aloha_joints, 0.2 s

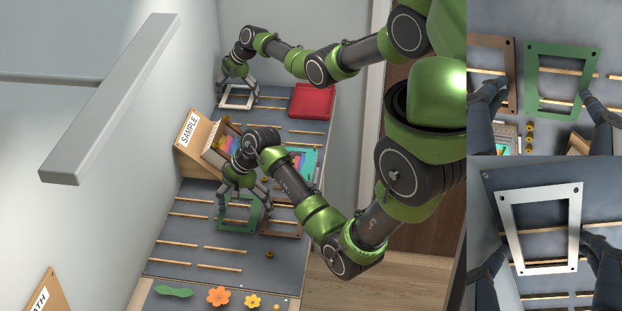R joints 42 46 42 30 -59 129, 629 -644 20, 0 0 -100, -100 -1 0, 112, tips 0 -65 145, 12 64 147, -12 64 147. L joints -44 17 91 -25 -82 -137, 481 -120 29, -8 0 -100, 100 2 -8, 113, tips 0 65 145, 12 -64 147, -12 -65 147. Torso joints 593. Base. Camera 158 946 1128, 24 -74 -63, -97 -24 -8
[-0.776, 0.302, 1.594, -0.429, -1.440, -2.392, 0.89, 0.000, 0.065, 0.145, 0.012, -0.064, 0.147, -0.012, -0.065, 0.147, 0.726, 0.800, 0.730, 0.528, -1.038, 2.245, 0.88, 0.000, -0.065, 0.145, 0.012, 0.064, 0.147, -0.012, 0.064, 0.147, 0.593, 0.000, 0.000, 0.000]

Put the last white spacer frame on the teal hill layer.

[-0.764, 0.317, 1.571, -0.421, -1.431, -2.401, 0.89, 0.000, 0.065, 0.146, 0.012, -0.064, 0.147, -0.012, -0.065, 0.147, 0.725, 0.800, 0.731, 0.528, -1.038, 2.245, 0.83, 0.000, -0.061, 0.145, 0.012, 0.060, 0.147, -0.012, 0.060, 0.147, 0.593, 0.000, 0.000, 0.000]
